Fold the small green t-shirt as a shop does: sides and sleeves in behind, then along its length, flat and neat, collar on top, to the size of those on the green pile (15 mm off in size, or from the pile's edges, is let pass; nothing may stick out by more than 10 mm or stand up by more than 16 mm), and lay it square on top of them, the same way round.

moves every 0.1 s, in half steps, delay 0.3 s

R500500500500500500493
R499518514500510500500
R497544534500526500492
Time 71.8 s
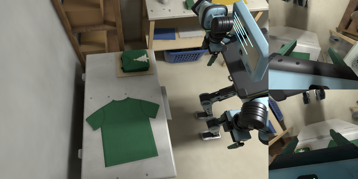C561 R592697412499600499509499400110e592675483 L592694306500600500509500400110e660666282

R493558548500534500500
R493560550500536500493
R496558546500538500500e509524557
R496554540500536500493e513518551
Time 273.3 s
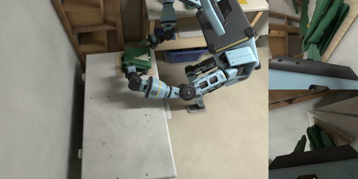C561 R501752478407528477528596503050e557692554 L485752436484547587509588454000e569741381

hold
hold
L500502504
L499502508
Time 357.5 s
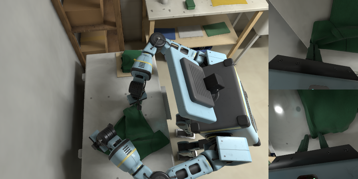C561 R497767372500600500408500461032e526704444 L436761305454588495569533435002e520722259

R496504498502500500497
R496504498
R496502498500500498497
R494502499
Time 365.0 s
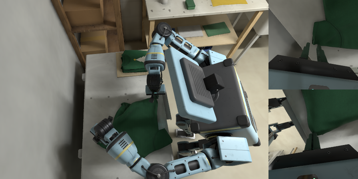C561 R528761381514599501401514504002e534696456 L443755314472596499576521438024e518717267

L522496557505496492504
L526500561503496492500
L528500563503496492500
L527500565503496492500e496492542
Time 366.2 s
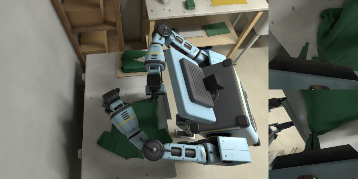C561 R528761381514599501401514504002e534696456 L461752355490599503585511448031e514715296

L522516543500496496503e505502529
L520516536
L517514530500498498500
L510510519
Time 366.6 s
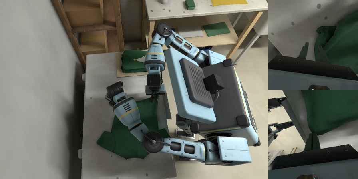C561 R528761381514599501401514504002e534696456 L466755366493600504587508450032e515716303

hold
hold
hold
hold
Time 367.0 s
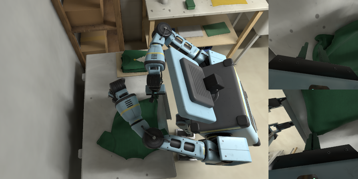C561 R528761381514599501401514504002e534696456 L469757370494600503587507451034e516717306

hold
L502500502498492498500
L504502504498484496500
L507504507498480496500
L508506505498476496503
L506508505498474496500
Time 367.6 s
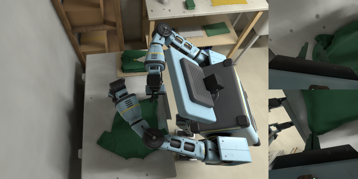C561 R528761381514599501401514504002e534696456 L469757370494600503588506453034e516717307

L506510505498472496500
L508512505498474496500
L506514505498476496500
L504516502500478498500
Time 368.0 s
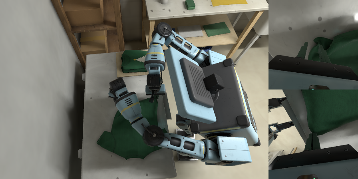C561 R528761381514599501401514504002e534696456 L470758372497600501595503470037e516717310

L504518502500482498500
L502520500
L502522500500498500500
L500520500
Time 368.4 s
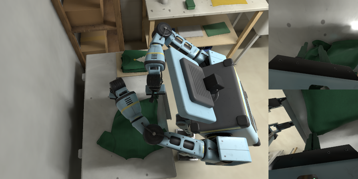C561 R528761381514599501401514504002e534696456 L471761373500600500599500488037e516719311

L500516500e498502500
L500512500
L500508500500500500496
L502506500
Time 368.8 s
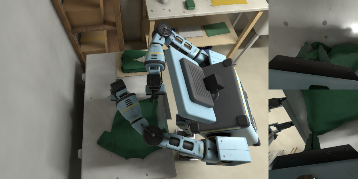C561 R528761381514599501401514504002e534696456 L472766373500600500600500493037e516722311

L504504500500500500495
L504502498
L504502498500500500495
L506504501
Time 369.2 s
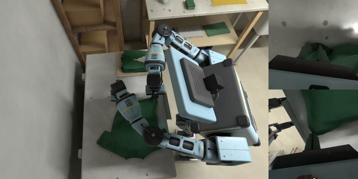C561 R528761381514599501401514504002e534696456 L472768373500600500600500493033e516722310

L506502501500500500494
L506502501
L504502498500500500495
L504502498
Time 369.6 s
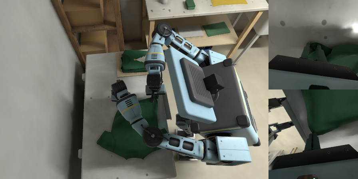C561 R528761381514599501401514504002e534696456 L473768373500600500600500493018e516722309

L506502501500500500497
L506502501
L506502501500500500495
hold
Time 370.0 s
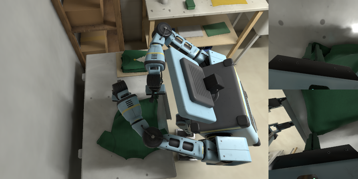C561 R528761381514599501401514504002e534696456 L474768372500600500600500493012e516723308

L502502498
hold
hold
L500502500500500500490
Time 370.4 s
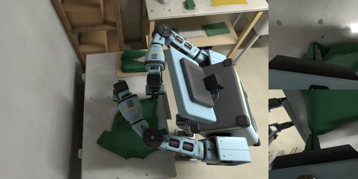C561 R528761381514599501401514504002e534696456 L475768373500600500600500493003e515723308

hold
hold
R500500502 L498494502502500502500
R498500504 L496484504504500504500
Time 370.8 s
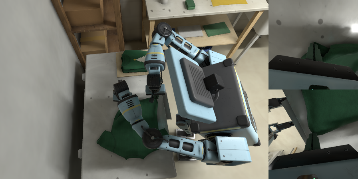C561 R528761381514599501401514504002e534696456 L475768372500600500600500493003e515723307

R497498506500498502500 L493476505504500504500
R495498506 L491476507503500506500
R495498506500498502500 L489480509503500508500
R495500506500496504500 L485484508505498509500
R495500506 L481488510507498509500
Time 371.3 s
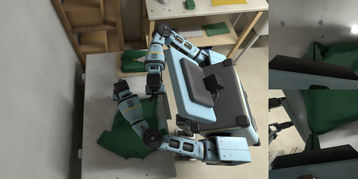C561 R527761382513599501401513503002e534696457 L474765373498600502600503492003e515721307

R495500506500498502500 L477492512507498511500
R495500508500498502500 L472494513507498513500
R497502508500496502500 L470494515508498515500
R495502508500496502500 L470494515508498515500
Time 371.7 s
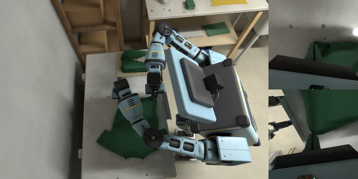C561 R526760383511599501401511501002e535696458 L471761375491599505599509493003e515720307

R495502508500498504500 L472496515507498513500e501494506
R495504508 L472498515507498513500e502494504
R497504508500498502500 L476498516509498513500
R495504506500498502500 L478502514509496511500
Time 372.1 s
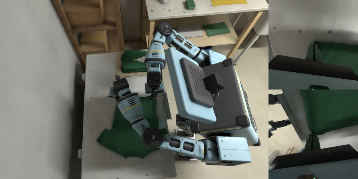C561 R525761385509600501400509498002e536697460 L465760378481598511598520496003e516720308

R495504506500498502500 L481506512509496511500
R495506506500498502500 L483510512507498511500
R497506506500498502500e504496502 L485512510507498511500
R497504506498498502500 L487512511505498509500
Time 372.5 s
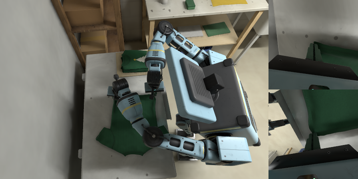C561 R524761386507600501400507497002e537697461 L459759381472595516596528499003e516719309

R498504504 L489510509505498507500
L495506506504498504500
hold
hold
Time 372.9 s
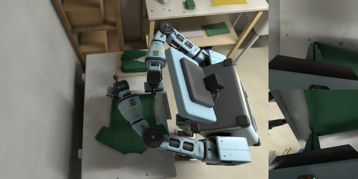C561 R523763388505600500400505496002e538697463 L456762384464591520593536503003e516722308

L498500500
hold
hold
hold
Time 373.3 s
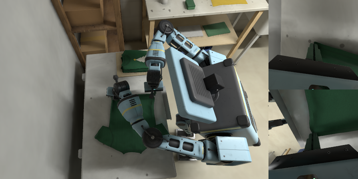C561 R523763388505600500400505495002e537697463 L455763384463591521593537504003e515722308

L500508502498500498500
L500514504497500494510
L498514504497500494507
L498510502496500496512
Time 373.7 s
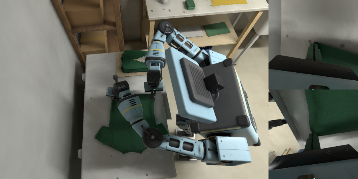C561 R523763388505600500400505495002e537697463 L455763384463591521593537504003e515722308

L498502502496500496500
L496494502498500496506
L496476500498500496500
L498466498
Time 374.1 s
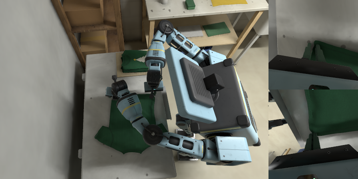C561 R523763388505600500400505495002e537697463 L455766385468593518595532503018e516723312

L502474498498500500500
hold
hold
hold
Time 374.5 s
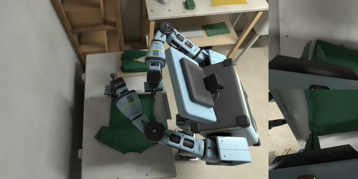C561 R523763388505600500400505495002e537697463 L454760385470594517595530502022e517720315

L507494491496512500500
L514488479492524499500
L519484474490528499500
L521484474490530497500
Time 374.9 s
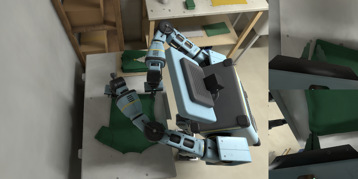C561 R523763388505600500400505495002e537697463 L455760385470594516595530501022e517720315

L521486474490530497500e495486469
L521486472490530499500
L523486472490530499500
L523488472490532497503
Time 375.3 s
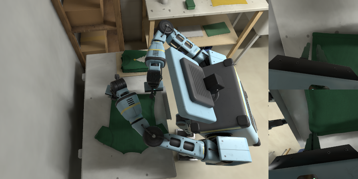C561 R523763388505600500400505495002e537697463 L460756378475596516593528475022e516718307

L523490472490532497500
L525492472490530499500
L527494471490532499500
L527496471490532499500
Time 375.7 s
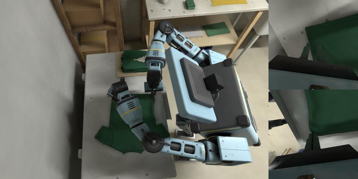C561 R523763388505600500400505495002e537697463 L464753373480597514585525454025e515716302

L527498469492532499500
L529500469494532497500e500496460
L532500465494534497500
L532498463494534499500
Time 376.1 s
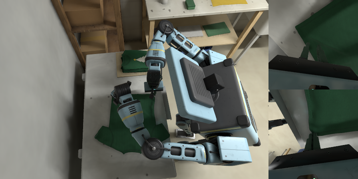C561 R523763388505600500400505495002e537697463 L470752367483598512571520433025e514716295

L534498461494534499500
L536498462496534498500
L536498462496534498500
L536498460494534497503
